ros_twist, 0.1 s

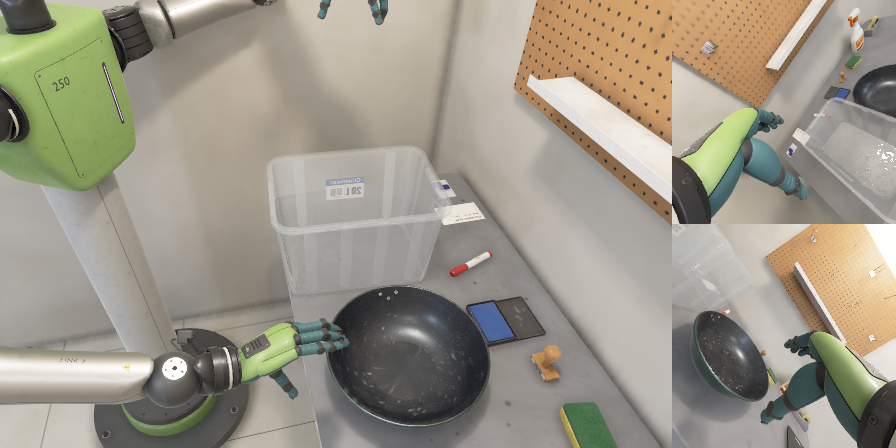R 656 -277 209, 62 24 -74, 43 69 58, 96, tips 15 -12 123, 21 106 124, 4 106 125, -12 107 121, -28 104 103. L 562 276 571, 0 0 -100, -100 -4 0, 96, tips 15 12 123, 21 -106 124, 4 -106 125, -13 -107 122, -28 -104 102. Camera 807 -667 881, -21 72 -66, 96 28 0

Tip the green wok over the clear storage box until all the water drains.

right_twist: {linear: {x: -0.003, y: -0.005, z: 0.011}, angular: {x: 0.00, y: 0.00, z: 0.00}}
right_gripper: {position: 0.096}
right_thumb: {thumb_x: 0.000, thumb_y: 0.000, thumb_z: 0.000}
right_index: {index_x: 0.000, index_y: 0.000, index_z: 0.000}
right_middle: {middle_x: 0.000, middle_y: 0.000, middle_z: 0.000}
right_ring: {ring_x: 0.000, ring_y: 0.000, ring_z: 0.000}
right_little: {little_x: 0.000, little_y: 0.000, little_z: 0.000}
left_twist: {linear: {x: 0.000, y: 0.000, z: 0.000}, angular: {x: 0.00, y: 0.00, z: 0.00}}
left_gripper: {position: 0.096}
left_thumb: {thumb_x: 0.000, thumb_y: 0.000, thumb_z: 0.000}
left_index: {index_x: 0.000, index_y: 0.000, index_z: 0.000}
left_middle: {middle_x: 0.000, middle_y: 0.000, middle_z: 0.000}
left_ring: {ring_x: 0.000, ring_y: 0.000, ring_z: 0.000}
left_little: {little_x: 0.000, little_y: 0.000, little_z: 0.000}
